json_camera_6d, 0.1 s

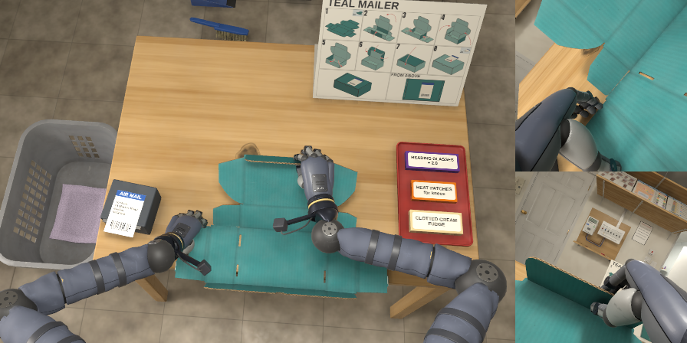R 98 -27 1289, -21 -34 92, 4 -94 -34, 0, tips 15 38 125, 20 50 125, 4 51 124, -13 50 122, -28 51 110. L -165 180 1413, 1 39 92, -37 85 -36, 85, tips 13 5 123, 21 -95 125, 4 -95 125, -12 -96 122, -28 -97 106. Base. Camera 2124, -1 -39 -92
{"right": {"position": [0.098, -0.027, 1.289], "rotation": [-0.976, 0.036, -0.214, 0.039, -0.941, -0.337], "gripper": 0.000, "thumb": [0.015, 0.038, 0.125], "index": [0.020, 0.050, 0.125], "middle": [0.004, 0.051, 0.124], "ring": [-0.013, 0.050, 0.122], "little": [-0.028, 0.051, 0.110]}, "left": {"position": [-0.165, 0.180, 1.413], "rotation": [0.928, 0.339, -0.153, -0.372, 0.854, -0.364], "gripper": 0.085, "thumb": [0.013, 0.005, 0.123], "index": [0.021, -0.095, 0.125], "middle": [0.004, -0.095, 0.125], "ring": [-0.012, -0.096, 0.122], "little": [-0.028, -0.097, 0.106]}, "base": [0.000, 0.000, 0.000]}

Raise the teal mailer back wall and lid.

{"right": {"position": [0.097, -0.037, 1.297], "rotation": [-0.975, 0.023, -0.223, 0.045, -0.955, -0.295], "gripper": 0.000, "thumb": [0.019, 0.059, 0.116], "index": [0.020, 0.040, 0.121], "middle": [0.005, 0.049, 0.122], "ring": [-0.012, 0.045, 0.119], "little": [-0.028, 0.049, 0.109]}, "left": {"position": [-0.168, 0.186, 1.426], "rotation": [0.929, 0.336, -0.153, -0.369, 0.863, -0.346], "gripper": 0.082, "thumb": [0.015, 0.001, 0.125], "index": [0.021, -0.095, 0.125], "middle": [0.004, -0.095, 0.125], "ring": [-0.012, -0.096, 0.122], "little": [-0.027, -0.097, 0.106]}, "base": [0.000, 0.000, 0.000]}
